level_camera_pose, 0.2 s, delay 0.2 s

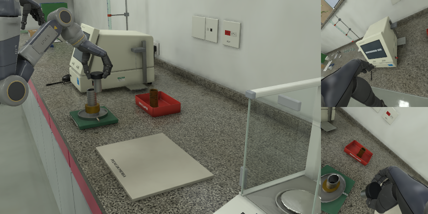R -241 326 1241, 0 100 -1, 91 0 41, 40, tips 14 19 124, 21 74 125, 4 75 126, -13 67 121, -27 69 109. L -561 180 1548, 0 100 0, -48 0 -88, 96, tips 15 12 123, 21 -106 124, 4 -106 125, -13 -107 122, -28 -104 102. Base. Camera 550, 0 35 94, 100 1 0
R440582560500600499591500541040t500500500i500500500m500500500r500500500l500500500 L360545637500600500452500412096t500500500i500500500m500500500r500500500l500500500 B500500500

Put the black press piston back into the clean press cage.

R430583582500600500585500553025t502527493i499483496m501487497r500498500l500498500
